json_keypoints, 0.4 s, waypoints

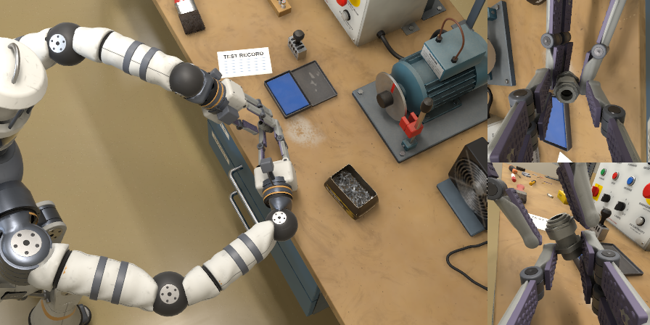R 635 -172 76, 39 91 -11, 89 -34 30, 23. L 616 -152 109, 58 -29 -76, -78 7 -62, 35. Camera 194 -847 1601, 21 38 -90, 89 -46 1
{"right": {"points": [588.5, -281.5, 88.9, 616.4, -164.5, 69.3, 654.2, -179.1, 81.9]}, "left": {"points": [546.8, -117.0, 200.5, 594.4, -150.4, 92.0, 637.5, -154.2, 126.0]}}

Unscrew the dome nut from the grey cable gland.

{"right": {"points": [587.4, -281.3, 88.0, 626.4, -168.3, 72.7, 644.1, -175.4, 78.7]}, "left": {"points": [547.1, -116.7, 200.1, 608.7, -130.4, 94.4, 624.4, -174.4, 123.5]}}
